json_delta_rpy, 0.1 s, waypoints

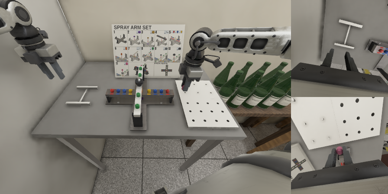R 420 -336 77, 0 0 -100, -94 35 0, 21. L 600 194 148, -1 0 -100, -35 -93 0, 36. Base. Head -20 46. Camera 115 -27 418, 65 -24 -72, -34 -94 0

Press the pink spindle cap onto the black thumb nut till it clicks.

{"right": {"position": {"x": 48.9, "y": 142.3, "z": 70.5}, "rotation": {"roll": 0.3, "pitch": 0.3, "yaw": -0.1}, "grip": 0.00}, "left": {"position": {"x": -0.6, "y": -0.3, "z": 0.3}, "rotation": {"roll": 0.2, "pitch": -0.2, "yaw": 0.5}}, "base": {"forward": -0.2, "left": 0.0, "turn_left": 0.0}, "head": {"pan": 0.4, "tilt": -0.2}}
